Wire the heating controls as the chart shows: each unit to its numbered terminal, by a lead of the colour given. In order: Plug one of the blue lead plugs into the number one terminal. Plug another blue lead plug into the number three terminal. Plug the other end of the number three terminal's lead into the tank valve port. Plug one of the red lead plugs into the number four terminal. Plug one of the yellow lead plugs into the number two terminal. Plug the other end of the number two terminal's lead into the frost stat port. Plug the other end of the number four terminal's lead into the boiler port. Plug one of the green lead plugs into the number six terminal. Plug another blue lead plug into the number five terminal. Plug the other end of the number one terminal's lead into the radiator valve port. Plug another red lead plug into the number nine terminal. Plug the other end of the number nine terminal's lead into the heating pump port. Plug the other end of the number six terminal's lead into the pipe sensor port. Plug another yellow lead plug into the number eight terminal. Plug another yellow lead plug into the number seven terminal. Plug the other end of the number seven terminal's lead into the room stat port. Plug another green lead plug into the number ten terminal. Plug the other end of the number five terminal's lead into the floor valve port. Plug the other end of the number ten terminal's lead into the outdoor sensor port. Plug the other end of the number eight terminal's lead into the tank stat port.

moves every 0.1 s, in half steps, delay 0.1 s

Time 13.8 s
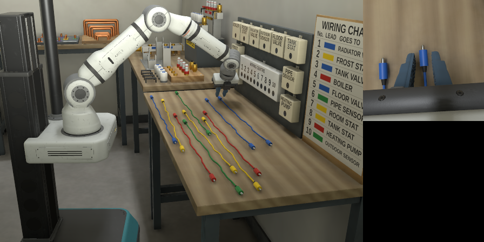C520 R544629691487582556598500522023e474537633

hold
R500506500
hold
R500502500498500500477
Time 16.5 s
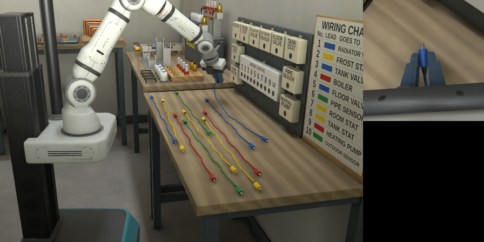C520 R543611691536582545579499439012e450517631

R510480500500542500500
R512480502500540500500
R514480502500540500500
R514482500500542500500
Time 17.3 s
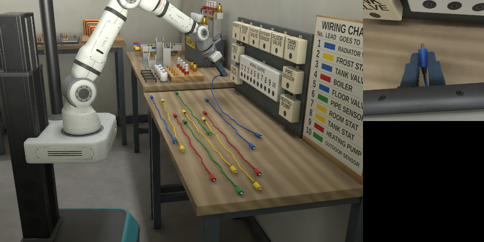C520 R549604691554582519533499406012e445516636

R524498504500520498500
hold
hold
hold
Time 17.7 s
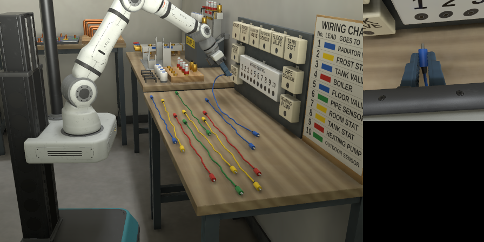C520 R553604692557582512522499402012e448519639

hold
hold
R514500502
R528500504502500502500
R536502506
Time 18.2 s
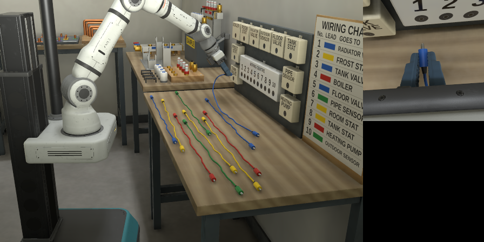C520 R554604692556582512522499402012e449519639

R533500507
R529498507
R529500507
R527500506500500498500
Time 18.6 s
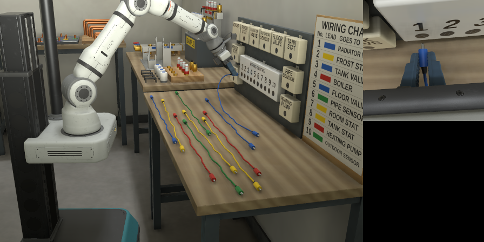C520 R561604694556582513522500402012e453523641

R523502506501500496500
R514500502
hold
hold
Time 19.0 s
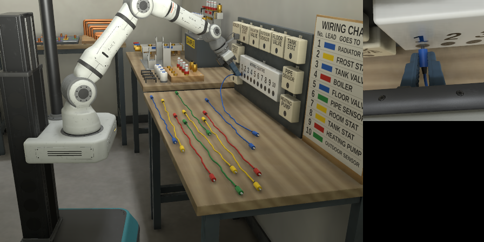C520 R564604694556582513522500402011e456525642

R514500504
R517502505
R521502505501500496500
R523502506501500494500
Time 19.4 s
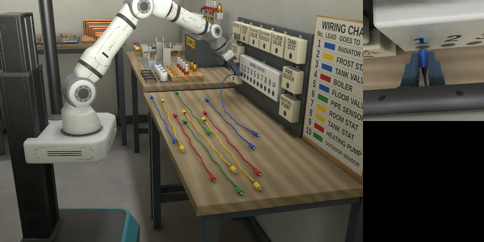C520 R565604694556582512522500402011e457526642

R523502506
hold
hold
hold
R504500501502500498500
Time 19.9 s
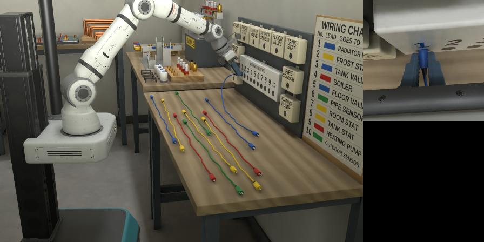C520 R566604695556582512522499402011e458527643

R496498499502500502500
R494498499
hold
hold
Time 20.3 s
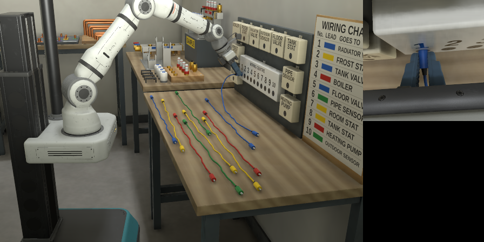C520 R566604695556582513522500402011e457526643

R494498499500500502511
hold
hold
hold
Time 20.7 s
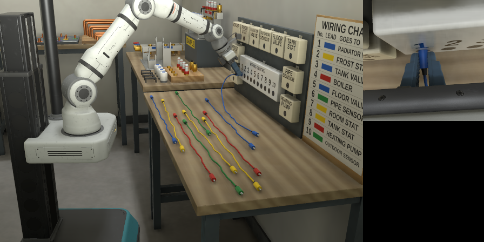C520 R566604695556582513521500402012e457526643

hold
hold
R490488498498498500500
R473466494498496500500
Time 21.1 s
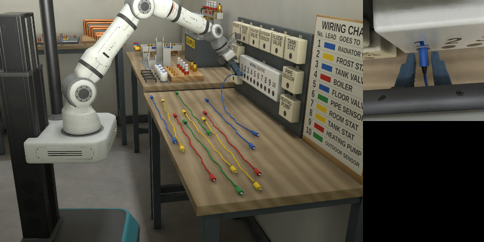C520 R565604695555582512522500402022e457526642

R459456489500488500500
R455464489502476500500
R459482489500468500500
R463492490500464500500
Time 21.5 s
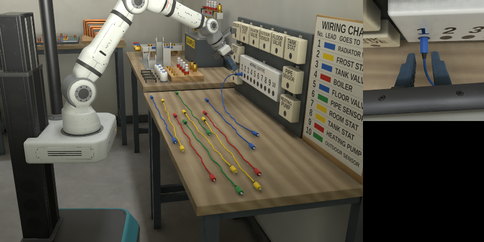C520 R558597693554582517530500405022e451520638

R465496492500462500500
R467502491500462500500
R467506491500462500500
R467510489500460500500
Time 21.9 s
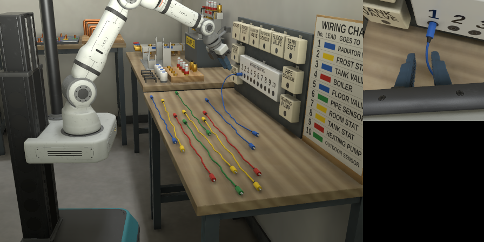C520 R551597691548582530554500416022e446516633

R470514487500460500500
R471518489500462502500
R473520490500462500500
R473522490500462500500
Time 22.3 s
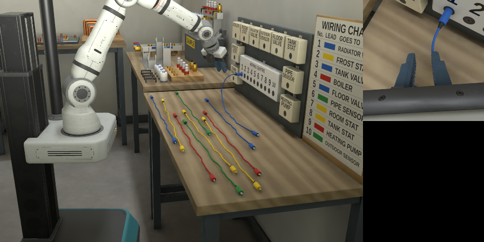C520 R545599689538582542574500433022e445514629

R475522490500462500500
R477524490500460500500
R480526489500460500500
R480526489500462500500
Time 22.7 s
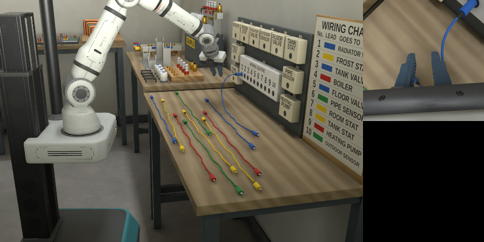C520 R540604687526582551589500455022e447515627

R481526491500462500500
R482528489500462500500
R482530489500462502500
R482530489500462502500
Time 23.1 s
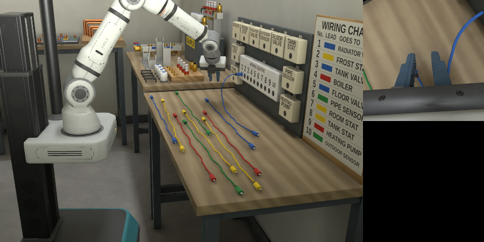C520 R536609685511582556598499481022e452517626

R482528487500462500500
R482528487500462500500
R480530487500464500500
R478536486500470500500
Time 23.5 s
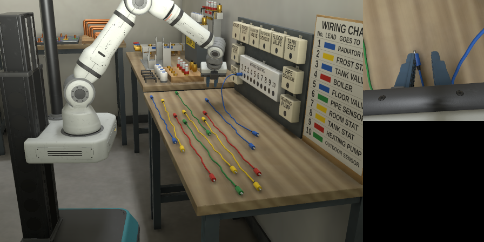C520 R532615683496582557600500508022e458521626

R480530487500478500500
hold
hold
R500500500
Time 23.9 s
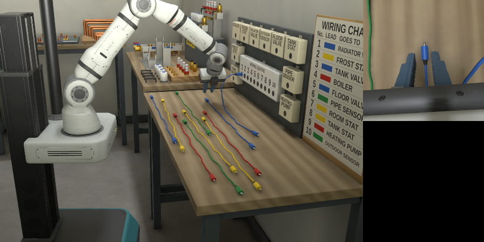C520 R529621680487582556597500524022e461523626

hold
R499512506
R497530516500502500500
R497542520
R498540514
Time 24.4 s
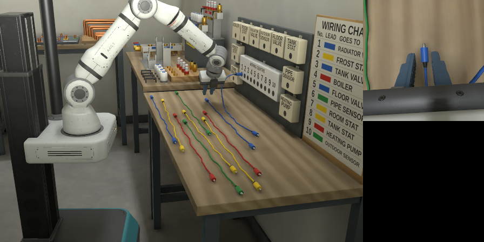C520 R528625682487582556597500523022e462525627

R499532506
R498530502
R498522500
hold
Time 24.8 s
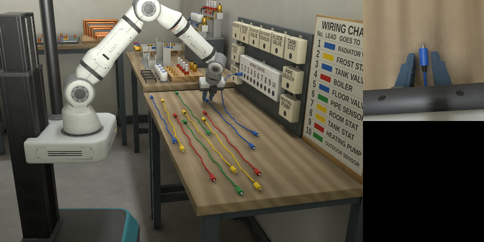C520 R528632684487582556597500523022e465527629

hold
hold
R500500500500502500477
hold
hold
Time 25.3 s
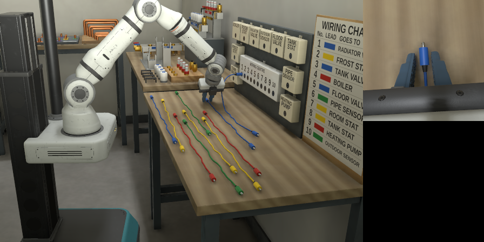C520 R528633683488582556598500522021e465528629

hold
hold
hold
hold
hold
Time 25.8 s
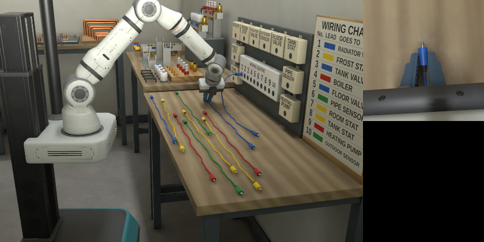C520 R528633684488582556598500522012e465528629

R502468500500502500500
R502438500500508500500
R505428497500520500500
R507444495500532500500
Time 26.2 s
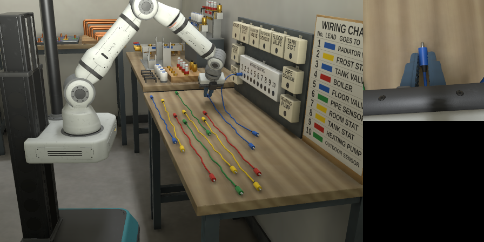C520 R529625683490582556598500518012e462525628

R511458494500538500500
R511462494500540500500
R513464492500540500500
R515466492500542500500
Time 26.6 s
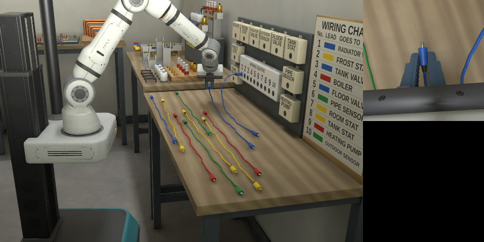C520 R531616682505582557600500491012e454519626

R518468491500542500500
R520468491500540500500
R522470489500540500500
R524472488500540500500
